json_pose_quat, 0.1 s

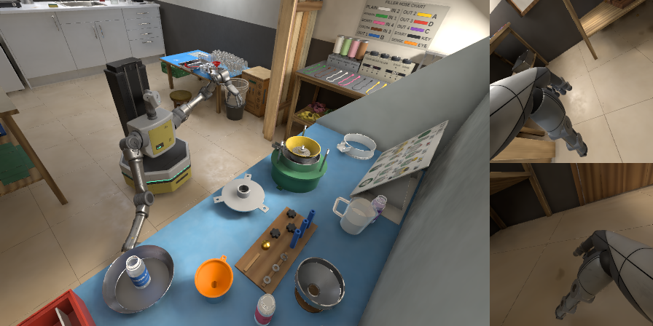R 662 -780 48, 74 -27 -62, -34 -94 0, 72, tips 9 -10 133, 16 110 135, 7 47 80, -11 44 71. L 384 553 597, 0 0 -100, -100 0 0, 104, tips 9 10 133, 25 -112 135, 7 -113 135, -11 -113 131. Base. Camera 1347 -943 1464, -36 67 -65, 85 52 7
{"right": {"position": [0.662, -0.780, 0.048], "rotation": [0.077, 0.885, -0.156, 0.432], "gripper": 0.072, "thumb": [0.009, -0.010, 0.133], "index": [0.016, 0.110, 0.135], "middle": [0.007, 0.047, 0.080], "ring": [-0.011, 0.044, 0.071]}, "left": {"position": [0.384, 0.553, 0.597], "rotation": [0.001, 0.707, -0.707, 0.000], "gripper": 0.104, "thumb": [0.009, 0.010, 0.133], "index": [0.025, -0.112, 0.135], "middle": [0.007, -0.113, 0.135], "ring": [-0.011, -0.113, 0.131]}, "base": [0.000, 0.000, 0.000]}

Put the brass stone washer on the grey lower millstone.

{"right": {"rotation": [0.077, 0.885, -0.157, 0.431], "thumb": [0.008, -0.010, 0.133], "index": [0.016, 0.112, 0.135], "middle": [0.007, 0.047, 0.081]}, "left": {"position": [0.385, 0.554, 0.597], "rotation": [0.002, 0.707, -0.707, 0.000]}, "base": [-0.002, -0.006, 0.112]}
